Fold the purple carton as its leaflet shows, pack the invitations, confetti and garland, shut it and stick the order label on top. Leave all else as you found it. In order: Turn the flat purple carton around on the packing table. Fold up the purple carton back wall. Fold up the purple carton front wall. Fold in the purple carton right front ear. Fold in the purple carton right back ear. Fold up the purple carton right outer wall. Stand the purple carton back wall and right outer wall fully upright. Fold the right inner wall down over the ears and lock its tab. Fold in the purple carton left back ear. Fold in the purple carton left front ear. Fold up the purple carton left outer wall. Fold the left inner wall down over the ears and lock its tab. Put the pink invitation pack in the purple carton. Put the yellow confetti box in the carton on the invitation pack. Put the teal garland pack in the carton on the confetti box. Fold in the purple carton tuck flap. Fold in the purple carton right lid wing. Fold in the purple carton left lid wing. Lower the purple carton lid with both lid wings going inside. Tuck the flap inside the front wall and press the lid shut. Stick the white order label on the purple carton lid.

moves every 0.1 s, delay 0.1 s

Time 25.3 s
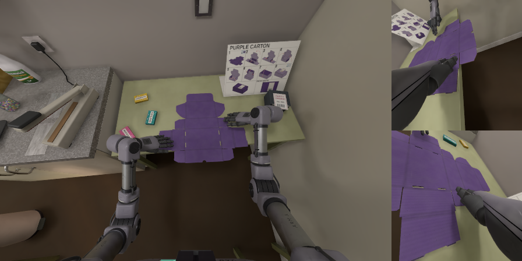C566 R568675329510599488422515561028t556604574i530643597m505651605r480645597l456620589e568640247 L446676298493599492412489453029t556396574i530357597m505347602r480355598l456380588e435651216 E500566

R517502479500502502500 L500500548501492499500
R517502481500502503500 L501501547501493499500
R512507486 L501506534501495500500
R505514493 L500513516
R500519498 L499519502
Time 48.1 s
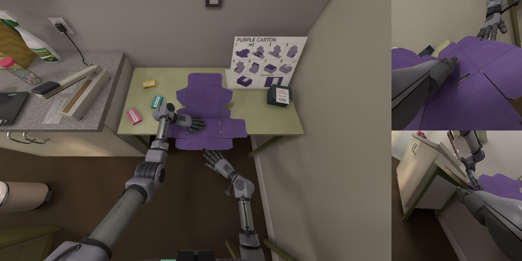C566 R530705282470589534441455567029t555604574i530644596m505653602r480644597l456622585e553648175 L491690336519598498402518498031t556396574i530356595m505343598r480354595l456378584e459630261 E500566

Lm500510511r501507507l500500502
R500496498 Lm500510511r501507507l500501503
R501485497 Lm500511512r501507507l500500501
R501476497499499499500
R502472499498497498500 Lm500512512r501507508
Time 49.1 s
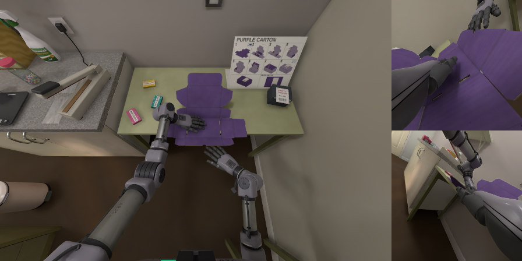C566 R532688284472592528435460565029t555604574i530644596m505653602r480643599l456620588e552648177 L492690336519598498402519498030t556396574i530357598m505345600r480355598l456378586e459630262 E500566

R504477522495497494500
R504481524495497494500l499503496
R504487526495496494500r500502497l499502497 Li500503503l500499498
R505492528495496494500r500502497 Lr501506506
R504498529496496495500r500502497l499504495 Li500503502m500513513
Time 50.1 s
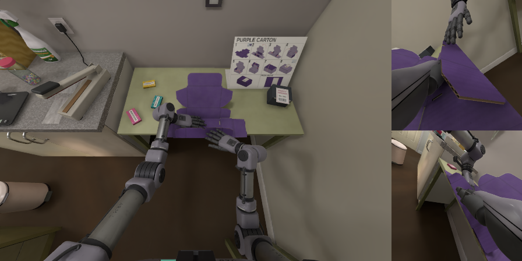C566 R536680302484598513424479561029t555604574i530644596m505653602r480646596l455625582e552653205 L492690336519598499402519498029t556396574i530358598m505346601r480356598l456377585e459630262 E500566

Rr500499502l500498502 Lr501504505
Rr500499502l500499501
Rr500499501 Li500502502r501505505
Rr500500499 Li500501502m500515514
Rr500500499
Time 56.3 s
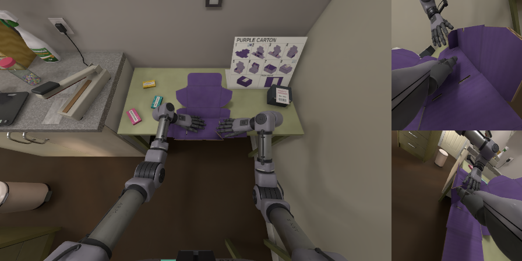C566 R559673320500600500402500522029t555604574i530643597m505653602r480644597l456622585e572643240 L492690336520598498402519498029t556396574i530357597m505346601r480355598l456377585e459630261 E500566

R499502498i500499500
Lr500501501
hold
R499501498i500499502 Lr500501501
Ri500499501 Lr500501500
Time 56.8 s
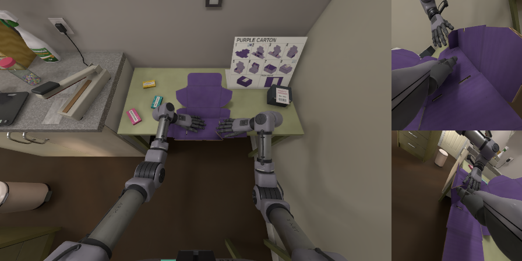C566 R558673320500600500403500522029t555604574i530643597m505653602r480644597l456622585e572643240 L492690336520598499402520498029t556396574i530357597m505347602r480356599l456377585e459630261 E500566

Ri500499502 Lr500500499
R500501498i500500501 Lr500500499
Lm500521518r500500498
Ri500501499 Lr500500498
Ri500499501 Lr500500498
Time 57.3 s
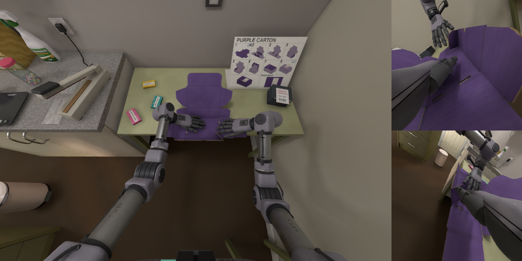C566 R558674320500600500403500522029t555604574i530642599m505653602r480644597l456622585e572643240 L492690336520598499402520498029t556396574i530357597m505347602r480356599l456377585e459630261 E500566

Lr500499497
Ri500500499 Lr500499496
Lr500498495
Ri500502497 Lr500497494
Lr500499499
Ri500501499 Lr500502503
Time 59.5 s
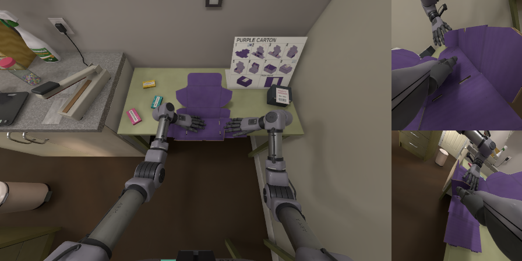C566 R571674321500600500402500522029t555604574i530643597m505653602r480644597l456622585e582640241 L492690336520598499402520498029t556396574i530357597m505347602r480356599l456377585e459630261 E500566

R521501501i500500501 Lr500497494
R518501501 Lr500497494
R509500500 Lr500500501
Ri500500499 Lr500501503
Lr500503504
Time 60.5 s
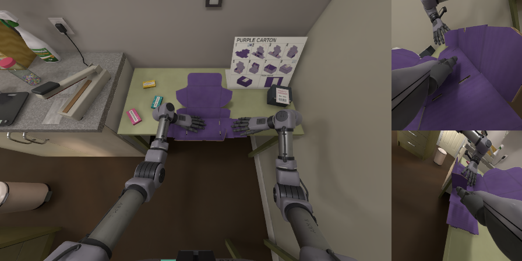C566 R581674322499600500404499526028t555604574i530641600m505653602r480644597l456622585e591637240 L492690336520598498402519498029t556396574i530357597m505346601r480355597l456377585e459630261 E500566

R515513509501515503500 L498510497m500523520
R509511527
R503507541 L497509498r500501500
R499505549501498500500
R498503545501497499500
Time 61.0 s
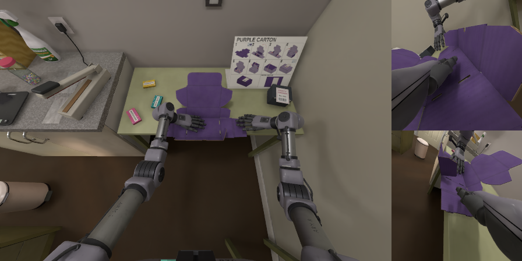C566 R587680331495600502411495545028t555604574i530641600m505653602r480644597l456622585e591634245 L492690336520598498402520498030t556396574i530357597m505346601r480355597l456377585e459629262 E500566

R497502536500497499500 Lr500501501
R496502527500497499500 Lm500524520r500500501
R496502523 L498509497r500499500
R491503521501498500500 Lr500501501
R476506518503500501500 L498509498r500501501
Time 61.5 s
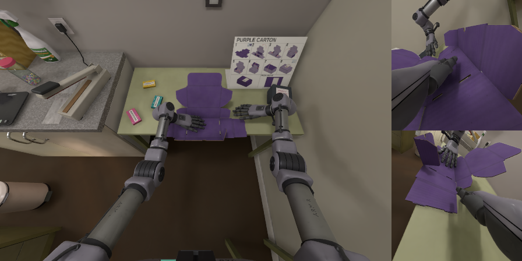C566 R585682349495600502409495540028t555604574i530641600m505653602r480644597l456622585e583617269 L492690336520598498402520499030t556396574i530357597m505346601r480354597l456377585e459629263 E500566

R466505512503500501500 Lm500524520r500500499
R475496496499497497500 L497510497r500500501
R491482486496495494500
R496479479496496495500i500502497 Lr500501501
R492484476i500503496 Lm500524520
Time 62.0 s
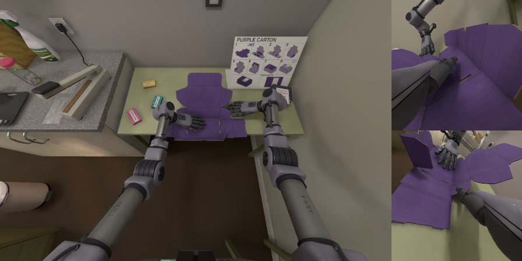C566 R576679352498600502407498537028t555604574i530640601m505653602r480644597l456622585e576618270 L492690337520598498402520499029t556396574i530357597m505346602r480355597l456377585e459628263 E500566

R487488474
R485489474 Lr500499499
R483491475i501504494 Lr500499498l500501500
R483493475499501500500i501505493
R480495477498506501500 Lr500500498
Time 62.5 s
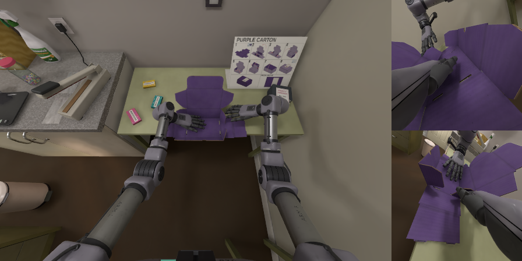C566 R569672340500600500407500536028t555604574i530640601m505653602r480644597l456622585e576632256 L492690337520598498402520499029t556396574i530357597m505347602r480355598l456377585e458628263 E500566

R477497481496511502500i501504493 Lr500499497
R474500485494514504500i500503496 Lr500499497
R475501489494515504500i500501498 Lm500524519r500499496
R484501494496509502500
Rm500501498 Lm500523519r500499497l500498497
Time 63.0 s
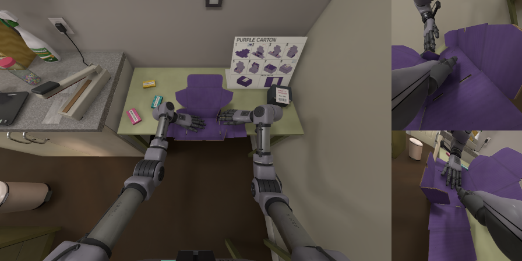C566 R558671331496600494415500553028t555604574i530642599m505653603r480644597l456622585e569640246 L492690337520598499402520499029t556396574i530357597m505347602r480355598l456379587e458628263 E500566

R500500500500500500500 Lr500500501
Rm500501499 Lr500500502l500498498
Rm500500501 Ll500498497
Rm500500501
Rm500501499
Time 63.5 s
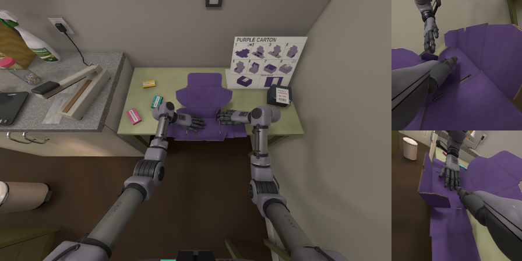C566 R556671330495600493417500555028t555604574i530641600m505653602r480644597l456622585e568641246 L492690337520598498402520499029t556396574i530357597m505346602r480355597l456379587e458628263 E500566

hold
hold
R499500500
hold
hold
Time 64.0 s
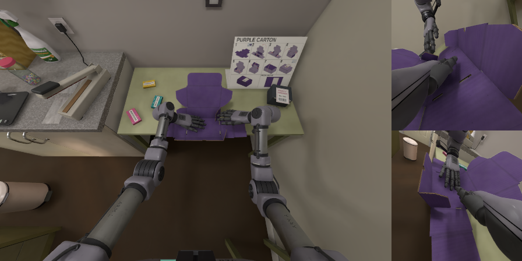C566 R556671331495600493417500555028t555604574i530641600m505654602r480644597l456622585e568641246 L492690337520598498402520499029t556396574i530357597m505347602r480355597l456380588e458628263 E500566

hold
Lm499524519
hold
hold
hold
Lm499524520
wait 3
Rm500499500
hold
hold
Rm500499501
hold
hold
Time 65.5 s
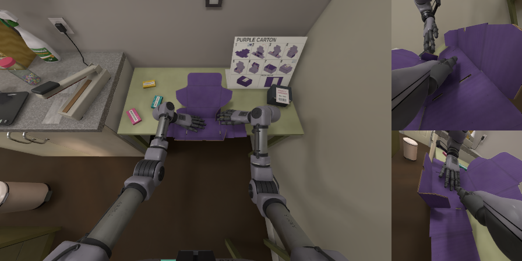C566 R556671331495600493417500555028t555604574i530641600m505653602r480644597l456622585e568641246 L492690337520598498402520499029t556396574i530357597m505346601r480355597l456380588e459628263 E500566

Rm500500501 Lm499525521
R502500500500499499500m500500501 Lr500501500
R508500502501495499500
R515499505503490498500m500501499 Lm499525521r500501501
R519500507504488498500m500502498 Lm499525521
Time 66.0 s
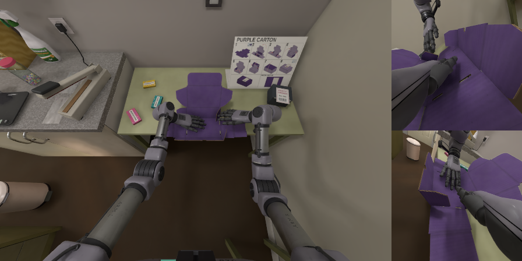C566 R558671331496600494414500551027t555604574i530641600m505652603r480644597l456622585e569640247 L492690337520598498402520499029t556396574i530357597m505346601r480355597l456380588e459628263 E500566

R519500509504488498500 Lm499525521
R517501510504491498500 Lm499525521
R516502512503493498500m500501499 Lm499525521
R514504514m500499500
R513504516 Lm499525520
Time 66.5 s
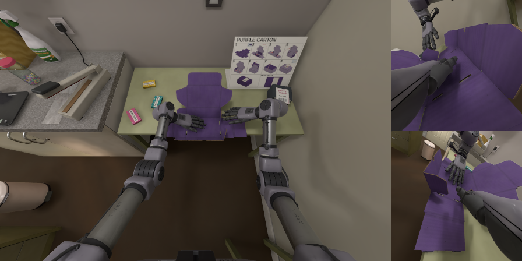C566 R567671337500600500407500536029t555604574i530641600m505654601r480644597l456622585e575635253 L492690337520598498402520499029t556396574i530357597m505346602r480355597l456380588e458628263 E500566

R512505516 Lm499524520
R512505515 Lm499524520
R508503510m500501500 Lm499525520
Lm499525520
Lm499525520
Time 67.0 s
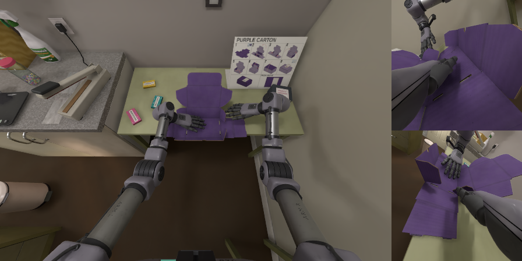C566 R573673344500600500407500536028t555604574i530641600m505654601r480644597l456622585e577628261 L492690337520598498402520499029t556396574i530357597m505347602r480356598l456380588e458628263 E500566

Lm499524519
R499501499 L497510498m499524519
R498501502 L495510500m499524519 B498499499
R495501505 L493509502m499524519 B496498499
R493500509500499500500 L491509505m499524520 B492496498
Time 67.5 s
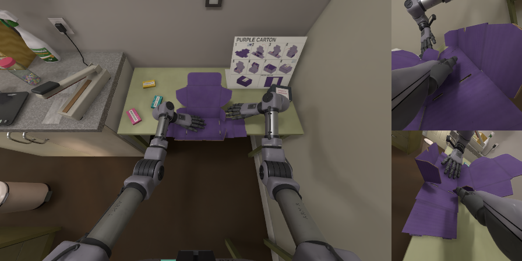C566 R572673345500600500407500536028t555604574i530641600m505654602r480644597l456622585e576628261 L491690337520598498402520499029t556396574i530357597m505347602r480355597l456380588e458628264 E500566

R491500511 L488509508498497507500m499524520 B490495497
R491500512 L487510509m499524520 B488494496
R490501512500499500500 L487509509498497507500m499525520 B488494496
R489500513 L487509509m499525520 B488494496
R491499511 L488509507498497507500m499525520 B490495497
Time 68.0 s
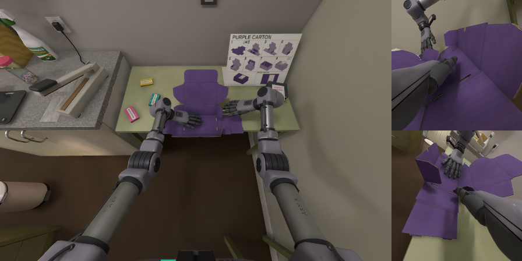C566 R567673351500600500406500534028t555604574i530641600m505654602r480644597l456622585e572623268 L487690342520598499402520498029t556396574i530357597m505346602r480355597l456379587e455622270 E500566

R493500508 L490509505m499525520 B492496498
R496501504 L493509502m499525520 B495497499
Lm499524520
R500500500 Lm499524520
Lm499524520
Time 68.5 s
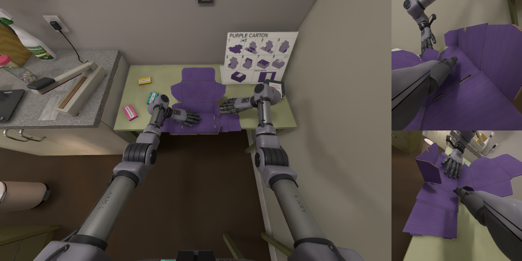C566 R565673354500600500406500534028t555604574i530641600m505654602r480644597l456622585e570618271 L485690345520598499402520497029t556396574i530357597m505347602r480355597l456379587e453615275 E500566

Lm499524520
Lm499525520
Lm499525521
Lm499525521l499498497
Lm499525521
Lm499525520
Lm499525520r500500501
R502500499 L500500499500500500500m499525520
R515501498 L500501499m499525520
R529502495501501501500 L498504499m499521516r500499498
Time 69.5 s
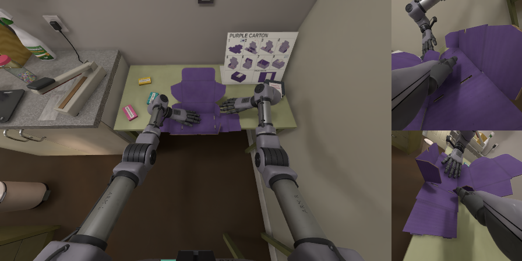C566 R566673354500600500406500534028t555604574i530641600m505654602r480644597l456622585e570618271 L485689345524597500403524499026t556396574i530357597m505353609r480355598l456379587e453615275 E500566

R528505483502504504500 L497506498498499506500m499517513
R518508468503507506500 L497507497m499515512
R507512456503509508500 L496508496m499514511r500499498
R502512454504510508500 L497509497498498505500m499514511r500498497
R501512455504510509500 Lm499514511r500498497
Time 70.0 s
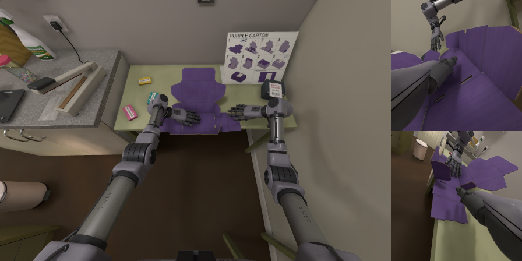C566 R576676341492600505410491543028t555604574i530641600m505654602r480644597l456622585e581630257 L485689345523597500403523498027t556396574i530357597m505351607r480357600l456379587e453615276 E500566

R501512455504509509500 L498508497498499506500m499516513
R499512455504510508500 L498508497m499515512
R496511456505511506500 L499508497m499514512
R490511455507514504500 L498509496m499513511
R486509457508516501500 L498509496498499506500m499512511r500499498
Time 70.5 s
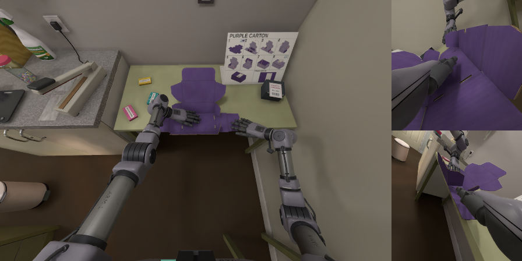C566 R575682319482597516422476557028t555604574i530641600m505654602r480644597l456622585e594642223 L485689345522598499402522497028t556396574i530357597m505349605r480358601l456379587e453614276 E500566

R482509456509517500500 L498509496m499512511r500498497
R482509459509517499500 L499509496498499506500m499512511r500498496
R483517465508517498500 L499510496498499506500m499513512
R484526476507516496500 L499510496498499507500m499513512r500498496
R486532492506514495500 Lm499513513r500499497
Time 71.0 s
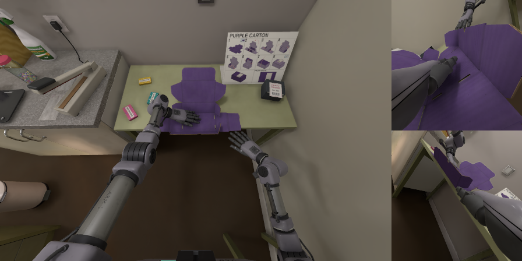C566 R566688301492593535441467574028t555604574i530641600m505654602r480644597l456622585e586647189 L484690345521598499402521497029t556396574i530357597m505346602r480356598l456379587e453614276 E500566

R488533507504512494500 L500509496m499514513r500499497
R491523523503507496500 L500510496497499507500m499515514r500500497
R492510533501502498500 L500510496m499515514r500500497
R497502526 Lm499516516
R499500511 Li500501502m499517516r500500498l500499498
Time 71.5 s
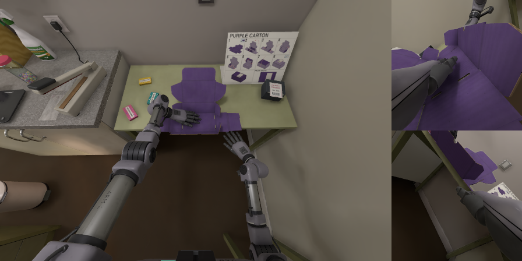C566 R561699310503592540450466580028t555604574i530641600m505654602r480644598l456622585e563652191 L484691345520598499402520496031t556396574i530356596m505345599r480354594l456379587e453613277 E500566

Rr500500501 L501509495498499507500m499517517r500501501
L501509496m499518517r500501504
Rr500501500 Li500503503m499518518l500498497
Li499504504m499519518r500501503
R502500498r500501498 Lm499519518l500498496
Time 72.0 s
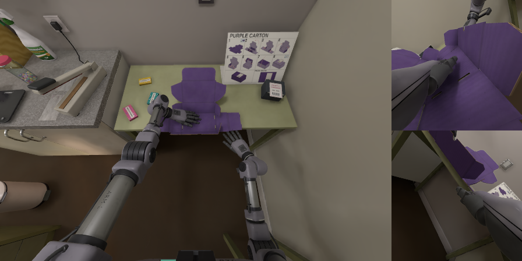C566 R561699311503592540450467580028t555604574i530641600m505654602r480645598l456622586e563652194 L484691345520598499402520497031t556396574i530356596m505345600r480354596l456379587e453613277 E500566

R503499498r500502497 Li500502501m499520518l500498496
Rr500502498 Lm499520518r500502502l500498495
Lm499520518l500500499
Li500501501m499520518r500502502l500499498
Rr500501498 Li500500501m499520518l500499500
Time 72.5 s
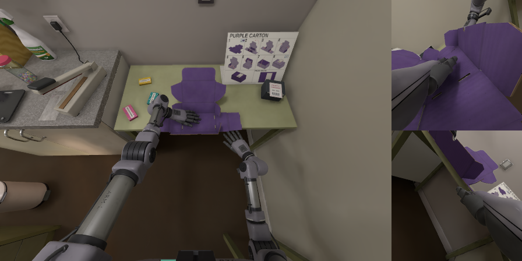C566 R562699311503592540450467580028t555604574i530641600m505654602r480645597l456622586e563652194 L484690345521598499402521497030t556396574i530357596m505346601r480355597l456379585e453613277 E500566

R500497499r500499500 Lm499521518
R499490499r500501499 Lm499521518l500501501
R500485501500498500500r500499500 Li500502502m499521519r500502503
R504486504501493499500r500500499 Lm499521519
R509488508502488499500r500500499 Lm499521519
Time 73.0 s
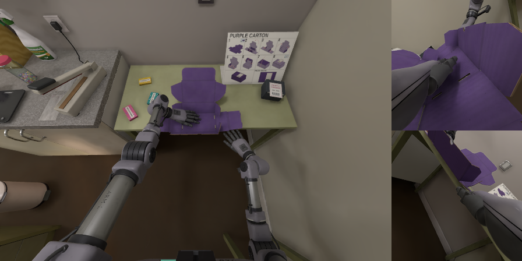C566 R561695311502592540448467579028t555604574i530641600m505653603r480644598l456622585e563652194 L484690345521598499402521497030t556396574i530357597m505346601r480355597l456378586e453613277 E500566

R513492510503484500500m500501498r500499500 Lm499522519r500501502
R513495512503483500500r500499501 Li500502502m499522519r500502502
R512496514502483501500r500501500 Lm499522519r500503504
R509496516501484502500m500503497 Li500502502m499522519r501506506
R507497517501487503500 Li500502502m499522519r500501501
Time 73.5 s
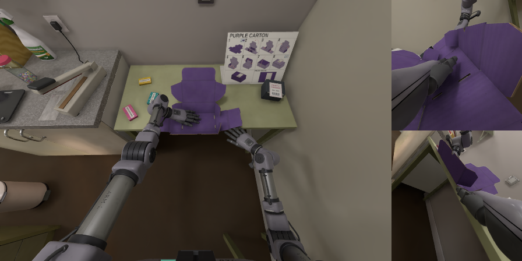C566 R566691317491590543428464560027t555604574i530641600m505652603r480644598l456622585e581650202 L484690345521598499402521497029t556396574i530358598m505346602r480356598l456378585e453613277 E500566

R505499517500489503500m500502497 Lm499522519r500501500
R504500518499490504500m500502497 Li500502502m499522518r500502501
R501499518498490506500 Lm499522519r500501501
R498497517496491509500 Lm499522519r500501501
R494496516495492511500 Li500501503m499522519r500502502
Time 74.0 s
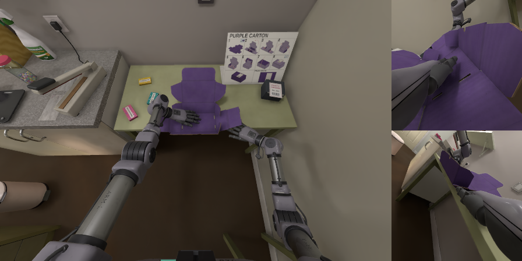C566 R567691326476589539421459545028t555604574i530641600m505653602r480645597l456622585e588646218 L484690345521598499402521497029t556396574i530358598m505347602r480355597l456378585e453613277 E500566

R491495514496494511500 Lm499522519r500501501
R489495511497495510500 Li500500501m499522519r500502502
R488495509498496510500 Li500502502m499522519
R486495508499497510500 Li499503503m499522519
R485496506500498509500 Lm499522519
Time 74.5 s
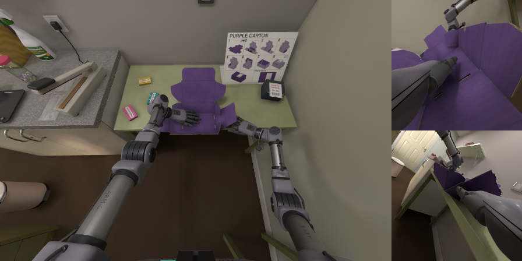C566 R561688333456584531425447540028t555604574i530641600m505652603r480645597l456622585e588642233 L484690345521598499402521497029t556396574i530357598m505346602r480356597l456378585e453613277 E500566

R484498505501498508500 Li500500501m499522519r500502503
R483499504501497507500m500502498 Li500499499m499522519
R483499504501497506500m500502498 Lm499522519r500502502
R483500503501496505500i500503495 Lm499522519r500501501
R482501503501495504500i500504495m500499501 Lm499523519
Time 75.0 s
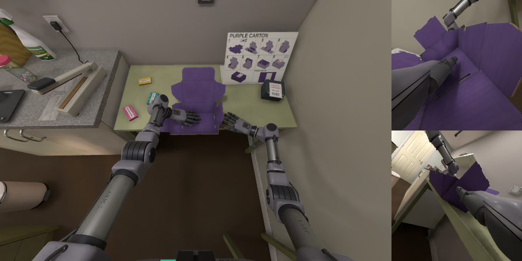C566 R552687336444577530431437536029t555604574i530640601m505655600r480645597l456622585e584640240 L484690345521598499402521497029t556396574i530357597m505346601r480356598l456378585e453613277 E500566

R482502504501495503500i501504494 Lm499523519
R486501504501496502500i501504493m500499502 Lm499523519
R492501502i501504493 Lm499523519
R496501500i501504493m500499501 Lm499523519
Ri501504492m500500499 Lm499522519
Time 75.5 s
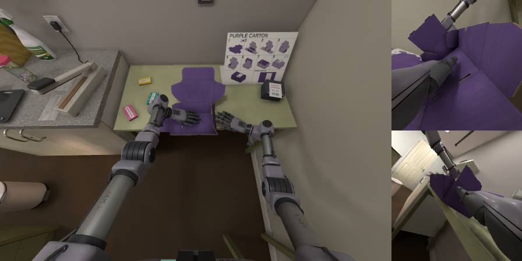C566 R546687338438574527433432530029t555604574i530641600m505654602r480645597l456622585e580638247 L484690345521598499402521497029t556396574i530357597m505347602r480356598l456378585e453613277 E500566

Ri501504491m500501499 Lm499522519
Ri501504492m500500499 Lm499522519
Ri501505491m500499501 Lm499523519
Ri500501499 Lm499523519
Ri500497506 Lm499523520
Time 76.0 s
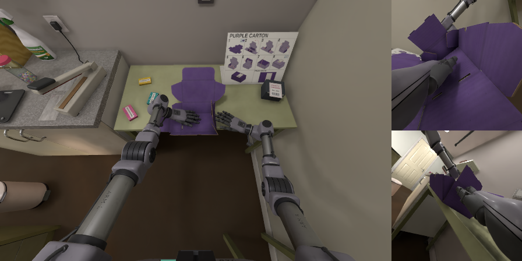C566 R546687338438573527433432530032t555604574i531648588m505654601r480645597l456622585e580638247 L484690345521598499402521497030t556396574i530357597m505346601r480355597l456378585e453613277 E500566

Ri499496508 Lm499523519
Rm500498502 Lm499523519
Ri500497504 Li500499499m499523520
Ri500497504 Li500501500m499523520
Ri500498503m500499502 Li500500499m499523519
Li500501500m499523520
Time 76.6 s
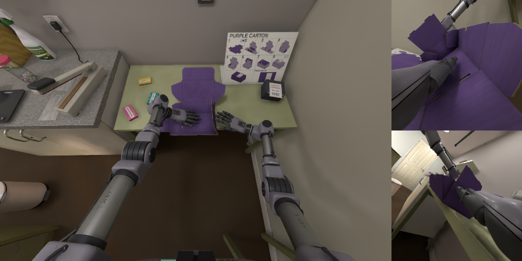C566 R545686338438573528433432530030t555604574i531645594m505653602r480645597l456622585e580638247 L484690345521598499402521497030t556396574i530356597m505346601r480355597l456378585e453613277 E500566

Ri500497504 Lm499524520
Ri499496505m500499500 Lm499523519
Rm500498501 Lm499524520
Rm500499500 Lm499524520
Rm500499502 Lm499523519
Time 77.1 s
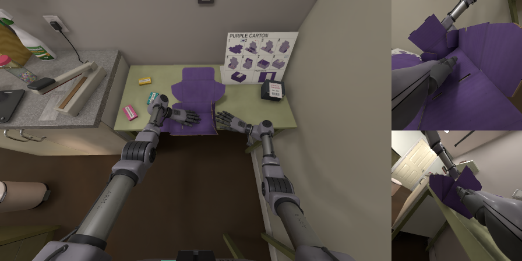C566 R545686338438573528433432530030t555604574i530645595m505653602r480645597l456622585e580638247 L484690345521598499402521497029t556396574i530357597m505346602r480355598l456378585e453613277 E500566

Rm500498503 Lm499523519
Rm500499502 Lm499524519
Rm500500501 Lm499524519
Ri499496505 Lm499523519
R504503497m500500499 Lm499523520
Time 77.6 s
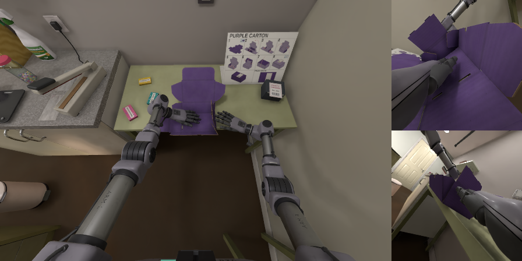C566 R545686338438573528433432530030t555604574i530645595m505653603r480645597l456622585e580638247 L484690345521598499402521497029t556396574i530357597m505347602r480355598l456378585e453613277 E500566

R511502495498503497500m500501498 Lm499524520
R517502493498505495500i500497504m500501499 Lm499524520
R520503492498506494500 Lm499524520
R520503492498505493500m500499501 Lm499524520
R520504492498504492500i499494506 Lm499524520
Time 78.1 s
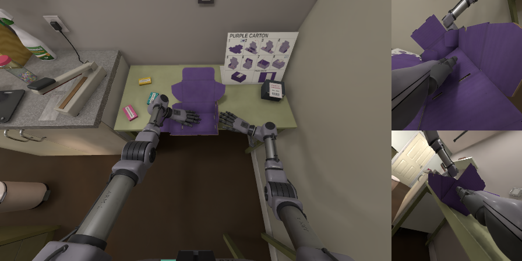C566 R551686337442576530433435534031t555604574i531646594m505654601r480645597l456622585e583640242 L484690345521598499402521497029t556396574i530357597m505346602r480355597l456378585e453613277 E500566

R520506492498503491500 Lm499524520
R519508491499502490500 Lm499524520
R518509490500502489500i499492509 Lm499524520
R517511488500502489500i499491510 Lm499524520
R514512489500501491500i499490511 Lm499524520
